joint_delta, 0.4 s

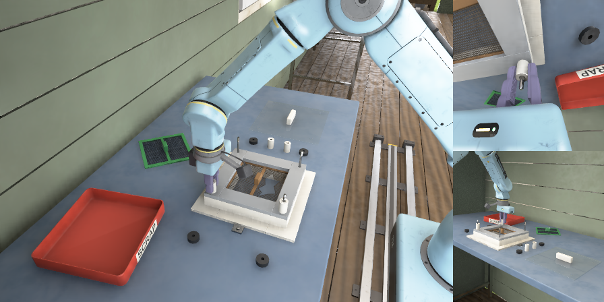R joints 8 42 14 98 -27 49 1, 595 20 67, 0 1 -100, 0 100 1, 18. Torso joints 488. Base. Camera 337 546 585, 31 -75 -58, -92 -38 0

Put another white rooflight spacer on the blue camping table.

R501495501499500507497482 B500500500
